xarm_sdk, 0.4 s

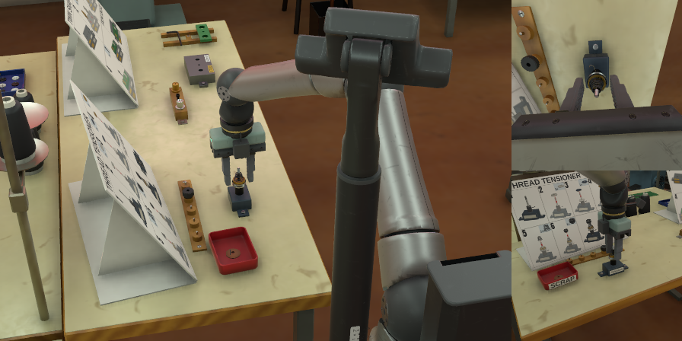R 628 179 70, 0 0 -100, 4 -100 0, 39. Camera -857 427 1143, 80 -15 -57, -20 -98 -2
arm.set_servo_cartesian([627.8, 179.5, 70.0, 179.9, 0.2, 2.2])
arm.set_gripper_position(303)

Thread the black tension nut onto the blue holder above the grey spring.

arm.set_servo_cartesian([628.1, 183.2, 112.1, 179.9, 0.2, 2.2])
